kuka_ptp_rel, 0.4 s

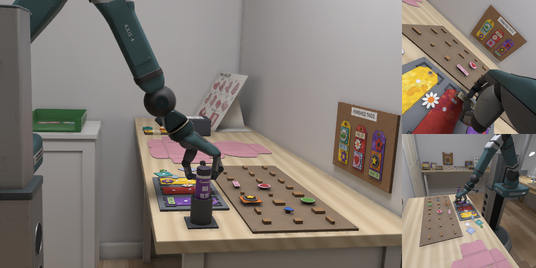R joints 87 27 126 -11 3, 101 -494 28, 4 -1 -100, 0 -100 1, 4, tips 18 33 106, 18 60 108, 6 44 66. Torso joints 595. Base. Camera -983 -301 343, 97 -16 -17, -16 -99 4

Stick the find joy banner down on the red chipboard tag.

PTP_REL {A1 0.17, A2 -0.03, A3 0.02, A4 0.00, A5 -0.08}
GRIP(1.2)
SET_base({forward 1.2, left 0.0, turn_left 0.01})
